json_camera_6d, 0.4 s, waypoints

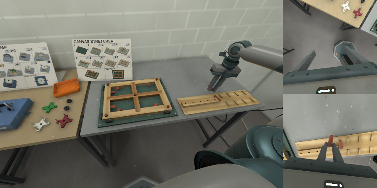R 448 -31 717, -6 70 71, 99 14 -5, 21. L -514 184 188, 0 70 72, 75 -48 46, 128. Base. Head -25 46. Camera 565, 0 -69 -72
{"right": {"position": [0.448, -0.031, 0.717], "rotation": [0.132, -0.698, 0.704, 0.989, 0.137, -0.050], "gripper": 0.021}, "left": {"position": [-0.514, 0.184, 0.188], "rotation": [-0.658, -0.539, 0.526, 0.753, -0.475, 0.455], "gripper": 0.128}, "base": [0.000, 0.000, 0.000], "head": [-0.435, 0.801]}

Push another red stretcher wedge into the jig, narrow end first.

{"right": {"position": [0.298, -0.049, 0.734], "rotation": [0.563, -0.497, 0.660, 0.808, 0.500, -0.312], "gripper": 0.018}, "left": {"position": [-0.514, 0.184, 0.187], "rotation": [-0.658, -0.540, 0.525, 0.753, -0.476, 0.455], "gripper": 0.128}, "base": [0.000, 0.000, 0.000], "head": [-0.435, 0.802]}
